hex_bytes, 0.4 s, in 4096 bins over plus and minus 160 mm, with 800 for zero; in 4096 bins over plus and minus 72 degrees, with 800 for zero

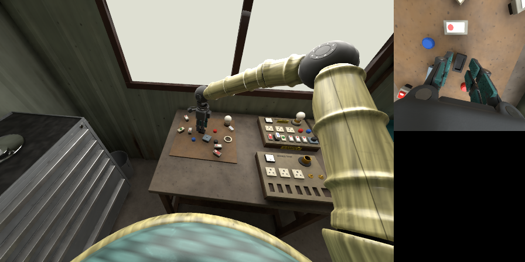R 31 628 667, -1 100 1, 38 0 92, 38. Base. Camera 690, 0 71 71, 100 0 0

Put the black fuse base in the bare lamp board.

7FA7F6896800800800A8E800800800
